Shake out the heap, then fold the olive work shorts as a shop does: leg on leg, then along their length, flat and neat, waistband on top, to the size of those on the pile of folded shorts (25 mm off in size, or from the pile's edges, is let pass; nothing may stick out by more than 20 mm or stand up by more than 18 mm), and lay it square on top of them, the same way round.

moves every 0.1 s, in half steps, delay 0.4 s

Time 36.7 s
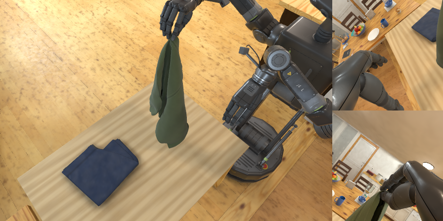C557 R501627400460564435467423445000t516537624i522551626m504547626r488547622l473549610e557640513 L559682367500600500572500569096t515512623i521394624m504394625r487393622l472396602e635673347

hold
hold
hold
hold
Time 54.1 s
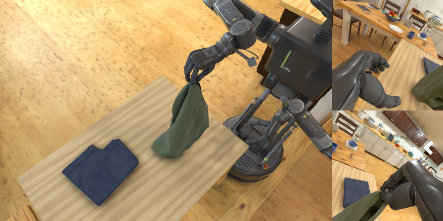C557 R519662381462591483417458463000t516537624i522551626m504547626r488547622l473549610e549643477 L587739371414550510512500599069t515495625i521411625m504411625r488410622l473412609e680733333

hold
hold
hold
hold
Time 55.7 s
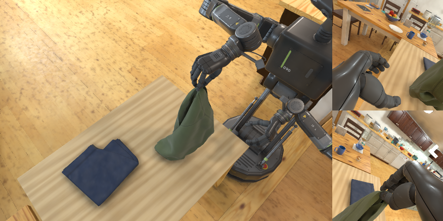C557 R524663378463591481419458459000t516537624i522551626m504547626r488547622l473549610e544650472 L587739371414550510512500599069t515495625i521411625m504411625r488410622l473412609e680733334

hold
hold
hold
hold
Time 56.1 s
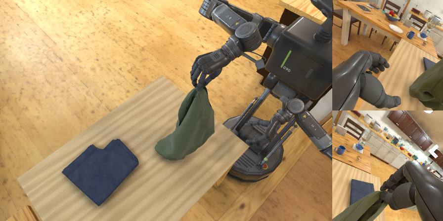C557 R524663378463591481419458459000t516537624i522551626m504547626r488547622l473549610e544650472 L587739371414550510512500599069t515495625i521411625m504411625r488410622l473412609e680733334

hold
hold
hold
hold
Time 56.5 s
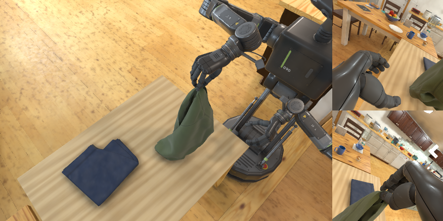C557 R524663378463591481419458459000t516537624i522551626m504547626r488547622l473549610e544650472 L587739371414550510512500599069t515495625i521411625m504411625r488410622l473412609e680733334

hold
hold
hold
hold
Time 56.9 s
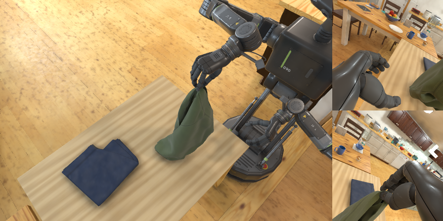C557 R524663378463591481419458459000t516537624i522551626m504547626r488547622l473549610e544650472 L587739371414550510512500599069t515495625i521411625m504411625r488410622l473412609e680733334

hold
hold
hold
hold
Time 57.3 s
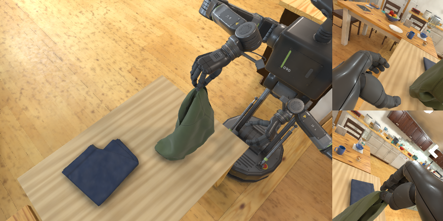C557 R524663378463591481419458459000t516537624i522551626m504547626r488547622l473549610e544650472 L587739371414550510512500599069t515495625i521411625m504411625r488410622l473412609e680733334

hold
hold
hold
hold
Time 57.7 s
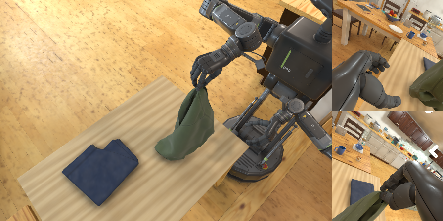C557 R524663378463591481419458459000t516537624i522551626m504547626r488547622l473549610e544650472 L587739371414550510512500599069t515495625i521411625m504411625r488410622l473412609e680733334

hold
hold
hold
hold
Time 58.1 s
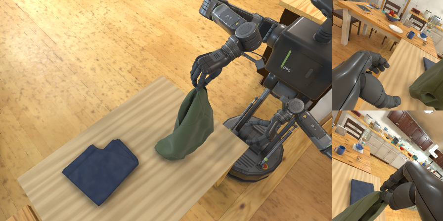C557 R524663378463591481419458459000t516537624i522551626m504547626r488547622l473549610e544650472 L587739371414550510512500599069t515495625i521411625m504411625r488410622l473412609e680733334

hold
hold
hold
hold
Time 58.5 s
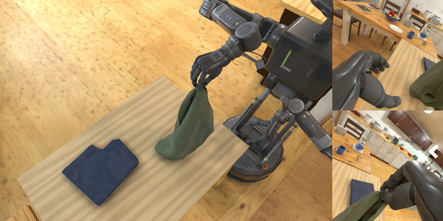C557 R524663378463591481419458459000t516537624i522551626m504547626r488547622l473549610e544650472 L587739371414550510512500599069t515495625i521411625m504411625r488410622l473412609e680733334

hold
hold
L492498509501496502500t500502500i500498500m500498500r500499500l499495498
L480500518499492503500t500508500i500492500m500492500r500493500l500493498e463530528
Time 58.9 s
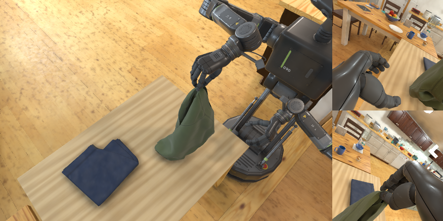C557 R524663378463591481419458459000t516537624i522551626m504547626r488547622l473549610e544650472 L587739371414550510512500599069t515495625i521411625m504411625r488410622l473412609e680733334

L466502526500488504500t500513500i500490501m500487500r500489500l499488495e451548547
L461502529500486504500r500490500e446556558
L458502531500486504500i500495500l499493497e445554566
L458504531499486505500e447550569
L457504529499484505500e450542570
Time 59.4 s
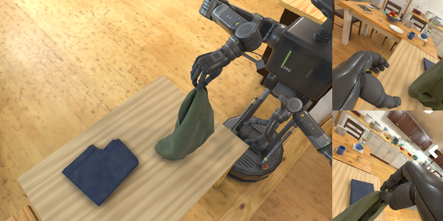C557 R524663378463591481419458459000t516537624i522551626m504547626r488547622l473549610e544650472 L583740374413549506507500600084t515503625i521403626m504404626r488403622l473406607e674738339

L458502526500484504500
L458502526500486504500
L455502526499486505500e454514556
L457504525500486504500
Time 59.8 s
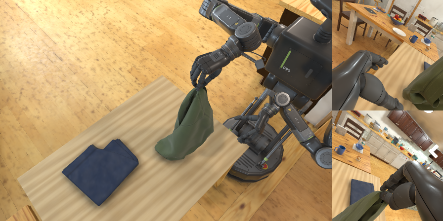C557 R523663378463591481419458459000t516537624i522551626m504547626r488547622l473549610e544651472 L575741379411546498498501600095t515508624i521398626m504398625r488398622l472399604e663748352

L457504525500486504500
L454502524500486504500e447486540
L450502526501486502500e437470531
L448502523500486500500e435462528
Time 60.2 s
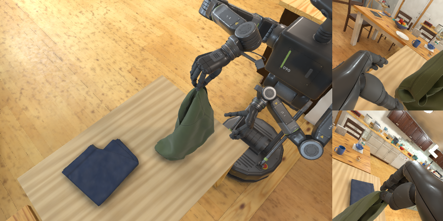C557 R523663378463591481419458459000t516537624i522551626m504547626r488547622l473549610e544651472 L566742384411544489488501599095t515508624i521398626m504398625r488398622l472399604e653751364

L451504519500488500500e442462528
L457504509500486500500e453470531
L462504498500484500500
L470506492500486500500
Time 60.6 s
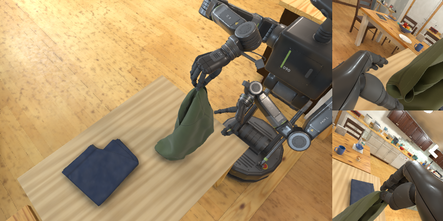C557 R523663378463591481419458459000t516537624i522551626m504547626r488547622l473549610e544651472 L555743389412542480478500597095t515508624i521398626m504398625r488398622l472399604e642746371

L480504489500488500500
L491500492
hold
hold
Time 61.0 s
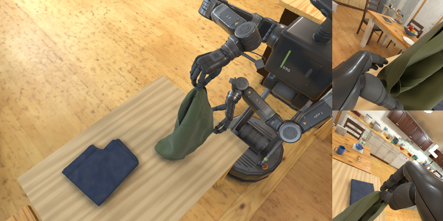C557 R523663378463591481419458459000t516537624i522551626m504547626r488547622l473549610e544650472 L546744390414542470467500595095t515508624i521398626m504398625r488398622l472399604e634742378

hold
hold
hold
L504498500
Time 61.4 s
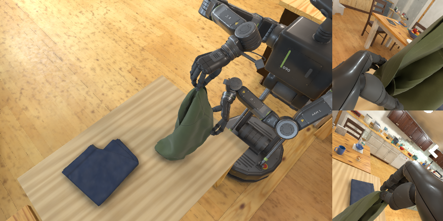C557 R523663378463591481419458459000t516537624i522551626m504547626r488547622l473549610e545650472 L544745388416542467464500593095t515508624i521398626m504398625r488398622l472399604e633741379

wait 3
L498498501t500495500i500503500m500505500r500505500l500504502
L491498500500502500500
L485498502500504500500t500495500i500504500m500505500e489488501
L483496503500504500500t500496500i500503500m500505500r500505500l500502501e486482496
L486496503500504500500t500495500i500504500m500505500l501502501e486482496
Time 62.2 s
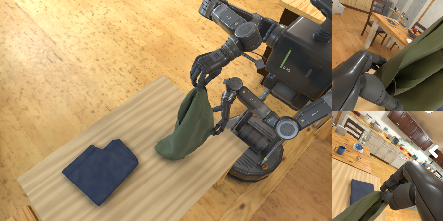C557 R523663378463591481419458459000t516537624i522551626m504547626r488547622l473549610e545650472 L544745388416542467464500593093t515507624i521399626m504399625r488399622l472399604e633741379

L490498503t500495500i500503500m500505500r500505500l501502501e489486497
L496498500t500495500i500503500m500505500r500505500l500504502e494490497
Lt500495500i500503500m500505500r500505500l500504502
Lt500495500i500503500m500505500r500505500l500504502
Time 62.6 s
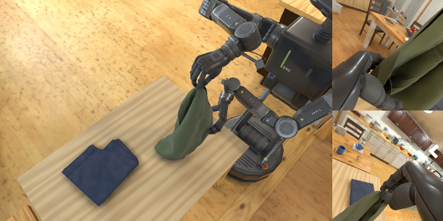C557 R523663378463591481419458459000t516537624i522551626m504547626r488547622l473549610e544650472 L540745389415542469466501594080t515501624i521405626m504406625r488406622l472403606e631738379

Lt500496500i500503500m500505500r500505500l500504501
Lt500496500i500503500m500505500r500505500l500505501
Lt500496500i500503500m500505500r500505500l500506500
Lt500496500i500503500m500505500r500505500l500506500
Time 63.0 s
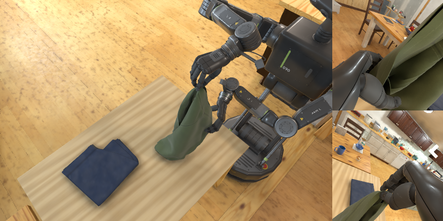C557 R523663378463591481419458459000t516537624i522551626m504547626r488547622l473549610e545650472 L539745389415542469466500594069t515494624i521408626m504412625r488412622l472408608e630737379

Lt500496500i500503500m500505500r500505500l500505500
Lt500496500i500503500m500505500r500505500l500506500
Lt500496500i500503500m500505500r500505500l500506500
Lt500496500i500503500m500505500r500505500l500505500
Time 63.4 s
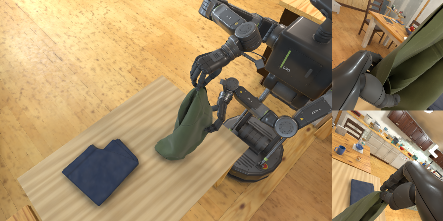C557 R523663378463591481419458459000t516537624i522551626m504547626r488547622l473549610e545650472 L539745389415542469466500594060t515490624i521412626m504418625r488418622l473416609e630737379

Lt500496500i500503500m500505500r500505500l500505500
Lt500496500i500504500m500505500r500505500l500505500
Lt500496500i500504500m500505500r500505500l500505500
Lt499496500i500504500m500505500r500505500l500505500
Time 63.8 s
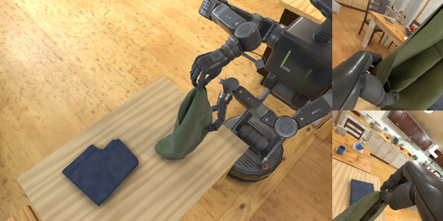C557 R523663378463591481419458459000t516537624i522551626m504547626r488547622l473549610e545650472 L539745389415542469466500594049t515485624i521416626m504425625r488425622l472423609e630737379

Lt499496500i500505500m500505500r500505500l500505500
Lt500496500i500505500m500505500r500505500l500505500
Lt500495500i500506500m500505500r500505500l500505500
Lt500495500i500506500m500505500r500505500l500505500
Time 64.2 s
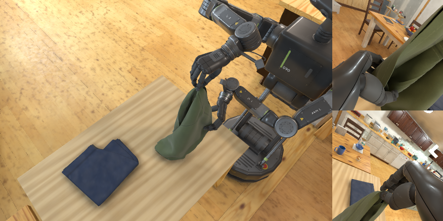C557 R523663378463591481419458459000t516537624i522551626m504547626r488547622l473549610e545650472 L539745389415543469466500594040t515481624i521420626m504430625r488430622l472429609e630737379

Lt500495500i500506500m500506500r500505500l500505500
Lt500495500i500507500m500506500r500505500l500505500
Lt500495500i500507500m500506500r500506500l500505500
Lt500494500i500507500m500506500r500506500l501505500
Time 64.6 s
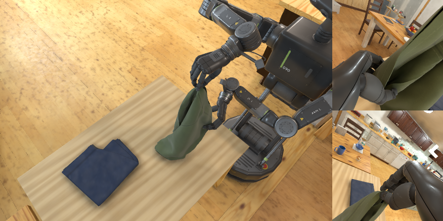C557 R523663378463591481419458459000t516537624i522551626m504547626r488547622l473549610e545650472 L539745389415542469466500594029t515476625i521427626m504436626r488436622l472435609e630737379

Lt500494500i500507500m500506500r500506500l501505500
Lt500494500i500507500m500506500r500506500l500505500
Lt500494499i500507499m500506499r500506500l500505500
Lt500494499i500507499m500506499r500506499l500505500
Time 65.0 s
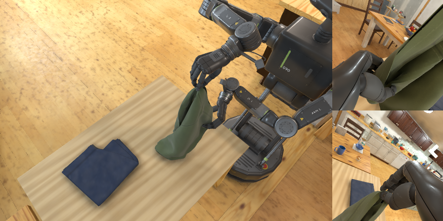C557 R523663378463591481419458459000t516537624i522551626m504547626r488547622l473549610e545650472 L539745389415542469466500594016t515470625i521435626m504443626r488443622l472441609e630737379

Lt500494500i500506500m500505500r500505499l500505500
Li500505500
Li500507499m500503499
Lt500498499i500508498
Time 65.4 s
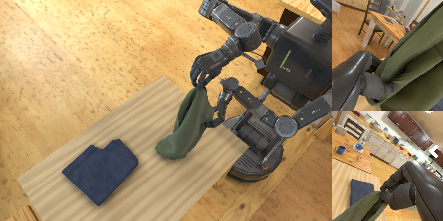C557 R523663378463591481419458459000t516537624i522551626m504547626r488547622l473549610e545650472 L539745389415542469466500594002t515465625i521444626m504450626r488451622l472448609e630737379

L503492498500502500500t501485496m500506497
R500496504 L507474489497506495500t503468487i499515493m501510494
R494496510500498500500e501494518 L511454480494510490500t506454476i498522489m502514492e497474463
R490496515500496500500e501492527 L514432469492510486500t506452472i496525487m502515491e490444439
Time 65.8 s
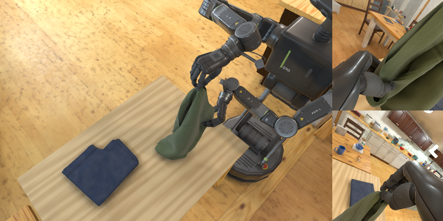C557 R523663378463591481419458459000t516537624i522551626m504547626r488547622l473549610e545650472 L539745389415542469466500594001t515465626i521447626m504450627r488453621l472451609e630737379

R485494518500496500500e501494530 L516418463491510484500t506454472i495524487e486420427
R485496518502496499500e498498529 L518414462491512484500i497526486e492414429
R486496520502496499500e500498528 L517418465492512486500e497414435
R486496520502496499500e500498528 L517422465492512486500e500408440
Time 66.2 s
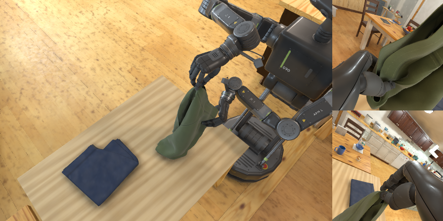C557 R522663380463591480419458458000t516537624i522551626m504547626r488547622l473549610e545649475 L540737385416547473472506596000t515461625i522447626m502451627r488453621l472451609e629732371

R486496520500496500500e500500528 L514426469492512486500e503408448
R484494521500496500500e497502527 L512430472492510486500e508422461
R485498518502494499500 L508438474491510484500e510434469
R485496518 L506446478493512483500e509446476
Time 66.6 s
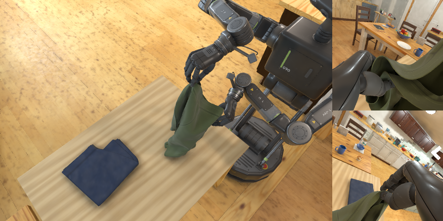C557 R518662384465591480420459455000t516537624i522551626m504547626r488547622l473549610e545649480 L544719377420555477482515597000t515461625i521447626m503451627r488453621l472451609e628714357

R485498518500496500500 L503450480494512485500e508456482
R486496520500496500500 L503452482492512486500e509460483
R486496520502496499500 L503452485490512487500
R486494520502496499500 L503454485492512486500
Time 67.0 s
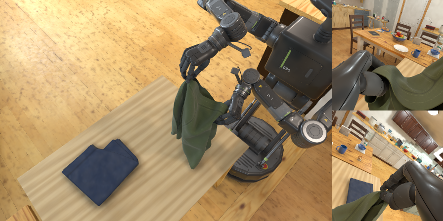C557 R514662387466592479422460453000t516537624i522551626m504547626r488547622l473549610e544650485 L545709373424561479490521597000t515461625i521447626m503451627r488453621l472451609e630700350

R485494518500496500500 L503454485492512486500
R485496518500496500500 L502454483492512486500
R485496518501496497500 L503456485492510486500
R486496520501496497500 L501458486492510486500
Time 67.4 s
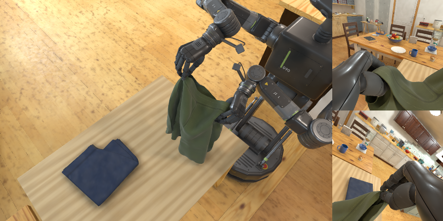C557 R510662391467592479423461450000t516537624i522551626m504547626r488547622l473549610e543652489 L545700370429568482501527596000t516461625i521447626m503451627r488453621l472451609e632692347

R486496520500494500500 L502458487492512486500e509460495
R486496520500494500500 L501458486492512486500
R485496518502496499500 L503458485492512486500
R485496518502496499500e503502517 L502462487492512486500
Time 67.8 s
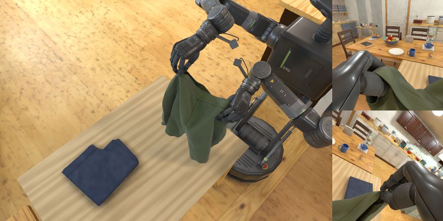C557 R507662395469592478424462448000t516537624i522551626m504547626r488547622l473549610e543654493 L545692366435574483512532594000t516461625i521447626m503451627r488453621l472451609e634686345

R485496518e505500520 L502462487490512487500
R486496520500496500500e504502519 L501466490492512486500
R486496520500496500500 L501464490491512484500
R483496519502496499500 L501466490491512484500
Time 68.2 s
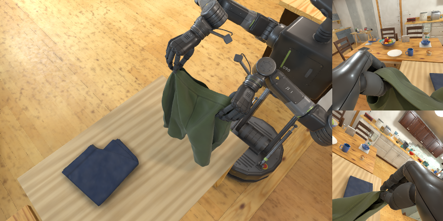C557 R503662399470593478425463445000t516537624i522551626m504547626r488547622l473549610e543655497 L545685364441579484523535591000t516460625i521447626m503451627r488453621l472451609e636678344

R483496519502496499500 L500468488492512486500
R485496518500494500500 L500472488492510486500
R488496519500496500500 L501472490492510486500
R486496520500496500500 L501474493492512486500
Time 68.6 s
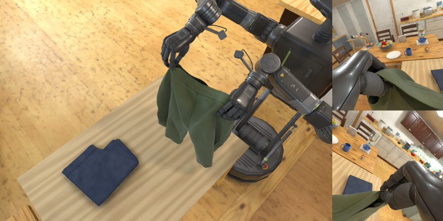C557 R498662403471593477427463443000t516537624i522551626m504547626r488547622l473549610e543655500 L544678361450585484536538585000t516460625i521447626m503451626r488453621l472451609e637673344

R486496520502496499500 L501476493492512486500
R485496518502496499500 L499478494492512486500
R485496518502496499500 L499480494492512486500
R483496519500496500500 L499484494492512486500
